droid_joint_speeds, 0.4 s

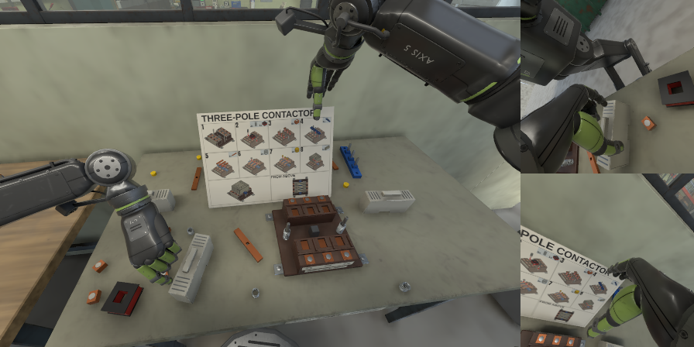R joints 108 23 -78 80 -108 90 -125, 580 -80 326, 0 0 -100, 100 0 0, 96, tips 15 -12 123, 21 106 124, 4 106 125, -13 107 122, -28 104 102. L joints 71 74 -74 126 124 -88 -105, 259 231 102, 9 -19 -98, 89 46 -1, 48, tips 15 -4 125, 15 -90 126, 6 -44 74, -10 -40 66, -21 -39 60. Torso joints 412. Base. Camera 105 9 535, 72 7 -70, 9 -100 0

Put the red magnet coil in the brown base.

[0.00, 0.00, 0.00, 0.00, 0.00, 0.00, 0.00, 0.00, 0.000, 0.000, 0.000, 0.000, 0.000, 0.000, 0.000, 0.000, 0.000, 0.000, 0.000, 0.000, 0.000, 0.000, 0.000, -0.22, 0.51, -0.03, 0.07, -0.21, -0.50, -1.29, 0.50, 0.000, 0.000, 0.000, 0.000, 0.000, 0.000, 0.000, 0.000, 0.000, 0.000, 0.000, 0.000, 0.000, 0.000, 0.000, 0.000, 0.000, 0.000, 0.000]
